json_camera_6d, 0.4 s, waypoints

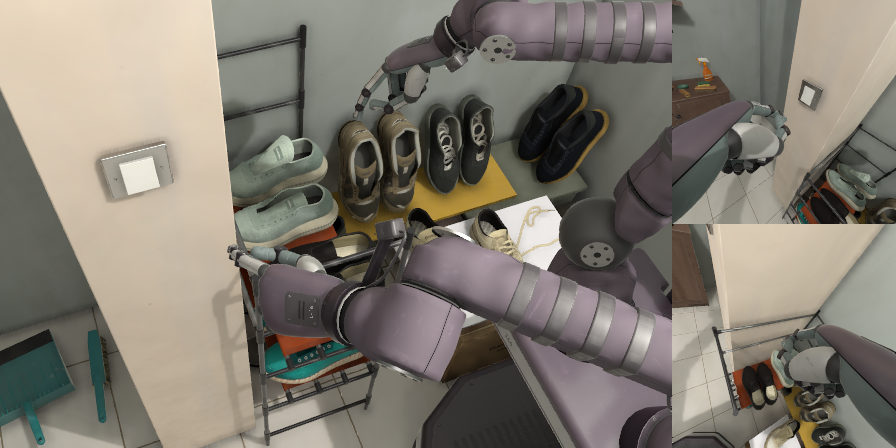R 109 -163 1156, -3 75 66, -89 -32 32, 0, tips 35 89 106, 29 118 140, 6 32 67, -9 29 61, -21 30 56. L -49 50 882, -6 -15 99, 100 4 7, 0, tips 34 -89 105, 29 -118 140, 5 -32 67, -9 -29 61, -21 -30 56. Camera 1500, 6 -56 -83
{"right": {"position": [0.109, -0.163, 1.156], "rotation": [-0.453, 0.573, -0.683, -0.891, -0.321, 0.322], "gripper": 0.000, "thumb": [0.035, 0.089, 0.106], "index": [0.029, 0.118, 0.140], "middle": [0.006, 0.032, 0.067], "ring": [-0.009, 0.029, 0.061], "little": [-0.021, 0.030, 0.056]}, "left": {"position": [-0.049, 0.050, 0.882], "rotation": [0.050, -0.988, -0.148, 0.997, 0.040, 0.066], "gripper": 0.000, "thumb": [0.034, -0.089, 0.105], "index": [0.029, -0.118, 0.140], "middle": [0.005, -0.032, 0.067], "ring": [-0.009, -0.029, 0.061], "little": [-0.021, -0.030, 0.056]}}

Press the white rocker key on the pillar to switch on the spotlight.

{"right": {"position": [0.079, -0.146, 1.287], "rotation": [-0.815, 0.233, -0.530, -0.566, -0.517, 0.643], "gripper": 0.000, "thumb": [0.035, 0.089, 0.106], "index": [0.029, 0.117, 0.140], "middle": [0.006, 0.032, 0.067], "ring": [-0.009, 0.028, 0.062], "little": [-0.021, 0.031, 0.057]}, "left": {"position": [-0.160, 0.023, 0.966], "rotation": [0.206, -0.873, -0.443, 0.978, 0.194, 0.072], "gripper": 0.000, "thumb": [0.034, -0.088, 0.106], "index": [0.030, -0.117, 0.141], "middle": [0.005, -0.032, 0.067], "ring": [-0.009, -0.029, 0.061], "little": [-0.021, -0.031, 0.057]}}
